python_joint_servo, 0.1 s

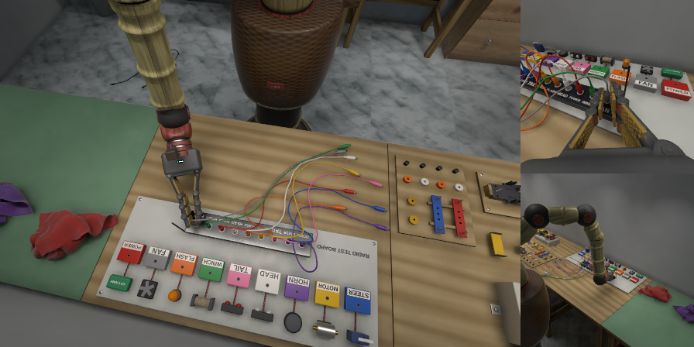R joints 29 47 34 92 126 61 5, 694 -141 60, 84 34 -42, 38 -92 2, 11. Torso joints 284. Base. Camera 817 70 680, -41 -9 -91, -18 98 -1
arm.servo_j([0.501, 0.817, 0.594, 1.597, 2.206, 1.059, 0.093])
arm.gripper.move(0.011)
torso.move(0.284)
base.move(0.000, 0.000, 0.000)

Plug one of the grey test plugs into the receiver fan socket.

arm.servo_j([0.504, 0.816, 0.594, 1.598, 2.203, 1.059, 0.095])
arm.gripper.move(0.026)
